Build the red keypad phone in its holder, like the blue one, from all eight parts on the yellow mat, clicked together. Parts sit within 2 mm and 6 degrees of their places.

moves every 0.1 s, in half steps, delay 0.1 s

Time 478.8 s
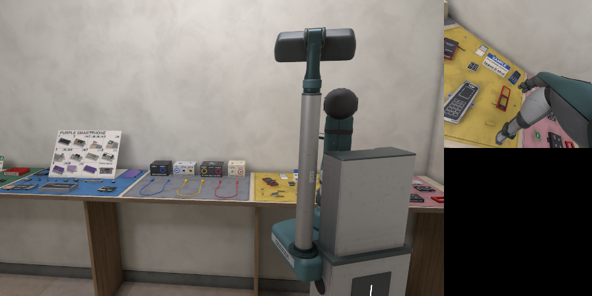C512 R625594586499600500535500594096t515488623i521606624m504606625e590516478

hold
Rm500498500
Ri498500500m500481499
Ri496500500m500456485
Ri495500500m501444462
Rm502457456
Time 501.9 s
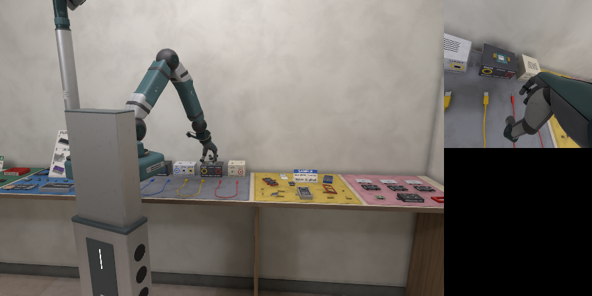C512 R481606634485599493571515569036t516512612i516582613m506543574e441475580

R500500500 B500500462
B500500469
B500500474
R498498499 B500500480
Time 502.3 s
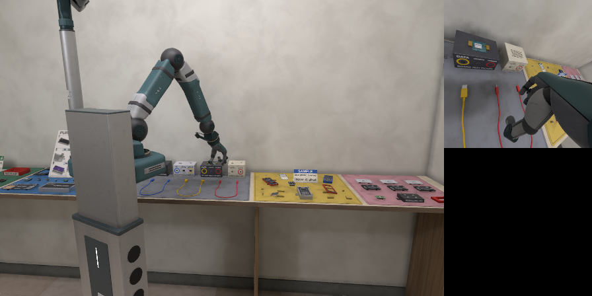C512 R493606625485599495578515561036t516512612i516582613m506543574e447475575

B500500486
R499500502 B500500492
hold
hold
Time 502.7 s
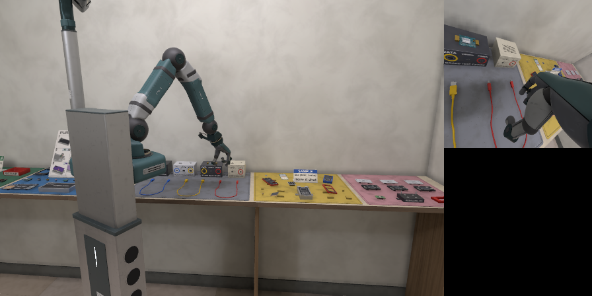C512 R497606620484599496580515557036t516512612i516582613m506543574e449475573

hold
R520506506499498497500
R544514511500498496500
R572524517499496493500
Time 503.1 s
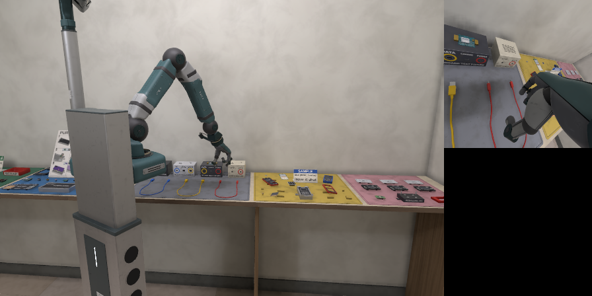C512 R498606621485599495580515558036t516512612i516582613m506543574e450475574

R588530518498496490500
R596532518499494488500
R603532514497494487500
R605532511497496487500
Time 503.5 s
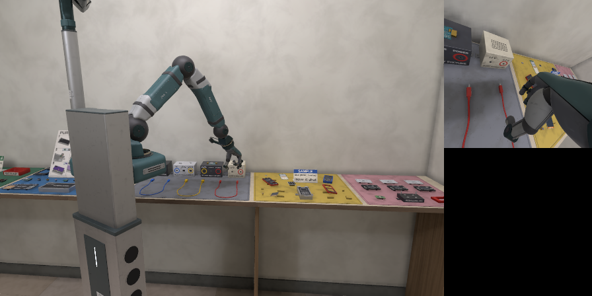C512 R515612625491599494579511560036t516512612i516582613m506543574e459484577

R607532505497496487500
R606532503497496487500
R606532498497496487500
R604530495497496487500
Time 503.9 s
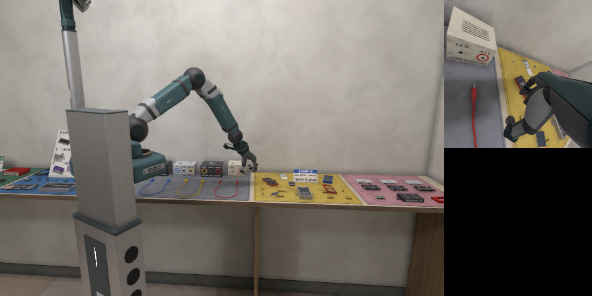C512 R536619627499600491578506562036t515512612i516582613m506543574e470496579

R596528493497496489500
R583524491497498489500
R567520492497498492500
R548514493499498493500
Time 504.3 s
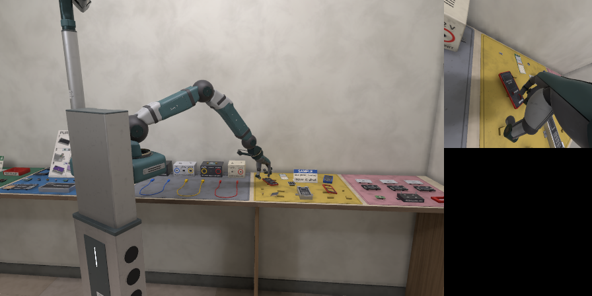C512 R556625625506599489577503564036t515512612i516582613m506543574e479509579

R532508494
R514504498
R504500500
R500500500
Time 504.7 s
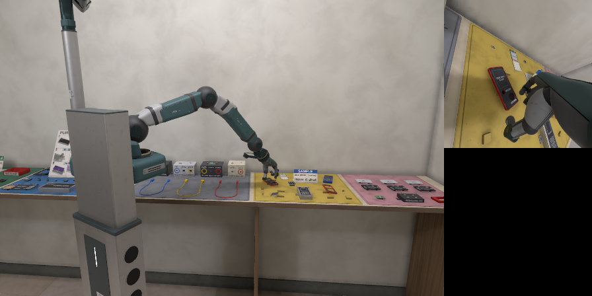C512 R564627624509599488577501564036t515512612i516582613m506543574e481515578

hold
R500500500500500500500
R500500500
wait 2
R502508519500498500500
R503514538502498501500
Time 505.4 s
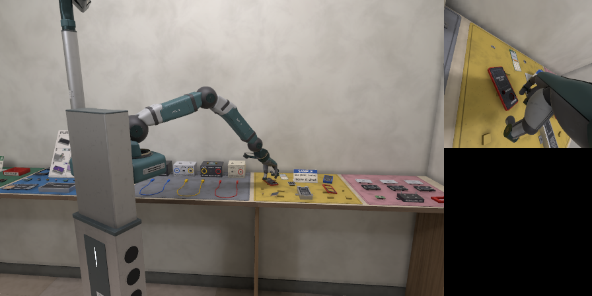C512 R564627625509599488577501564036t515512612i516582613m506543574e481515578

R504520549504498502500
R503520547
R502522535503498499500
R501524525
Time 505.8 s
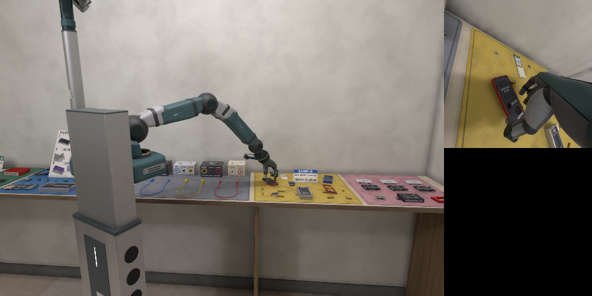C512 R564630633508599489576501565036t515512612i516582613m506543574e482522582

R500524513
R500518504500500500500
hold
R500502500
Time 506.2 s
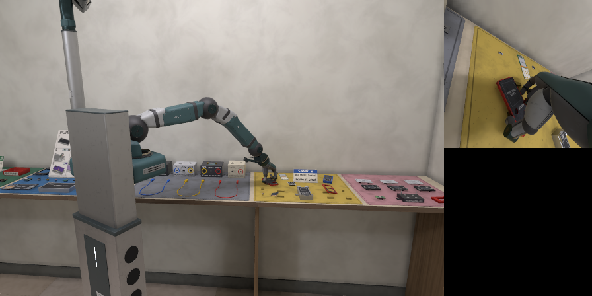C512 R565635636509599490575500566036t515512612i516582613m506543574e482527584

hold
hold
R500504500t500505494i500495494
R500506500
R500506500
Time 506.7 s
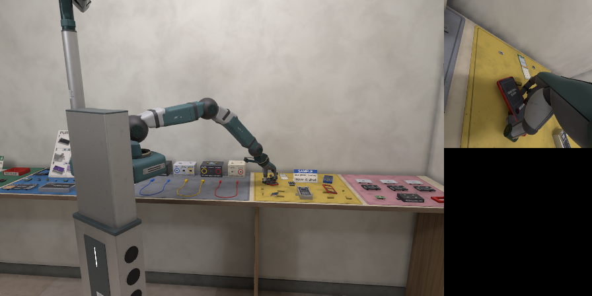C512 R565636636509599490575500566033t516514610i516579610m506543574e482527584

Rt500501502i500499502
R500500500t500504503i500495503m500500497
Rt500508502i501492501
Ri501492499m500500497
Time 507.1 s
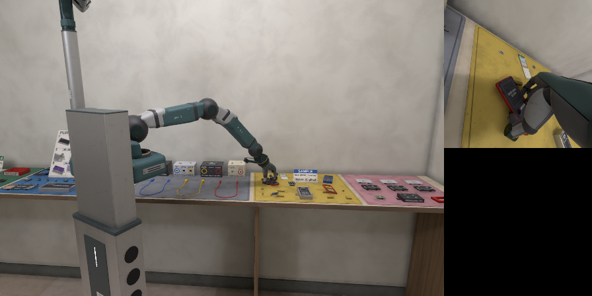C512 R565636636509599490575500566031t515515609i515578610m506544573e482528584

Rt501509499i501493498m500500497
R500500500m500500497
R500492500i501493498m500500497
R500482500m500500497
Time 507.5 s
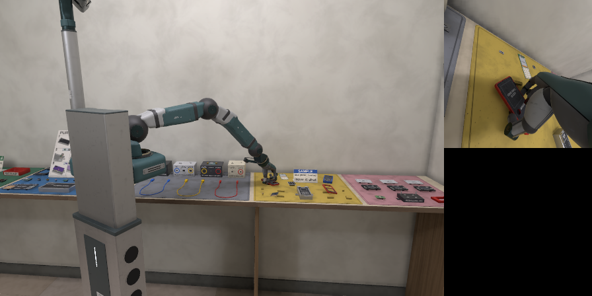C512 R564636636509599490575500566029t515516610i516577610m506544569e482528584

R500468500m500500497
R500456500
R499446502m500500497
R498438504
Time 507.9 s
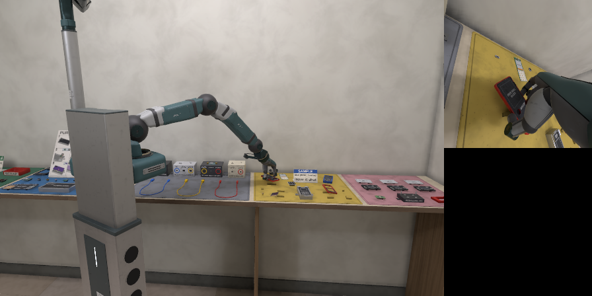C512 R564630636509599490575500566029t515516610i516577610m506544566e481523583

R488430505500498500500
R477424511498494499500m500501499
R454426524498490499500
R434436533499486497500
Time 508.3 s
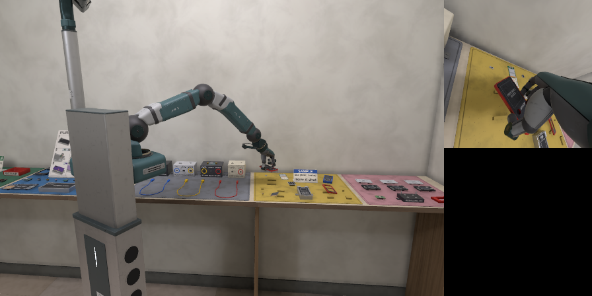C512 R562616637510599490574500567029t515516610i516577610m506544564e478512582

R414456541499482497500
R402472542497480496500
R396484541497478496500
R393486537497478496500
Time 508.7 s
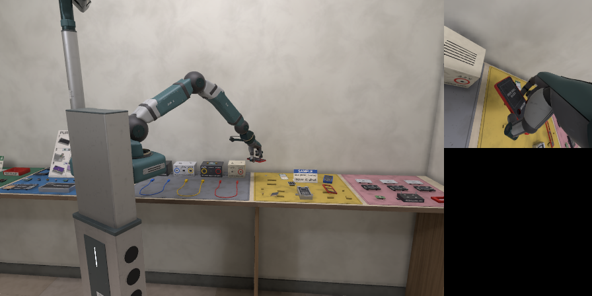C512 R546606645513599490565498576030t515516610i516577610m506545563e469499584

R392486535497478496500
R391486534498478495500
R391488538498476495500
R391490541498474495500
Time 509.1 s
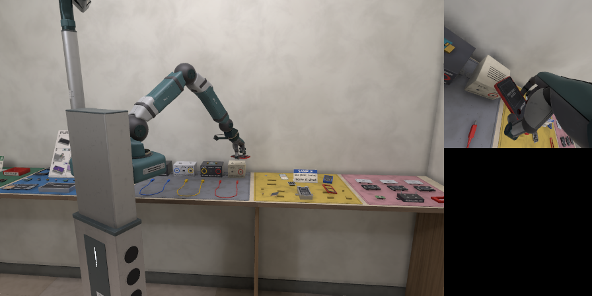C512 R522603653519598492550497586030t515516610i516577610m506545563e458490586

R393492546498474495500
R394494549498474495500
R397496553500472496500
R397496553499472493500
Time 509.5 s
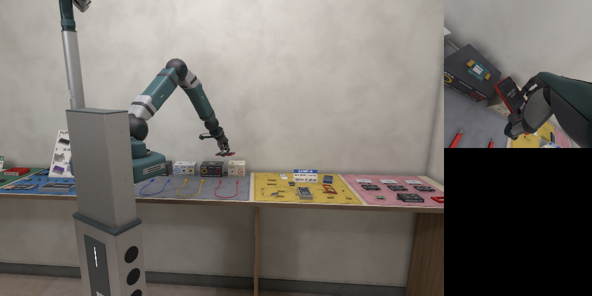C512 R501601662525597495533496594030t515516610i516577610m506545563e448484589

R396496550501472494500
R393496546501472494500
R390496543501472494500
R389496537499470493500
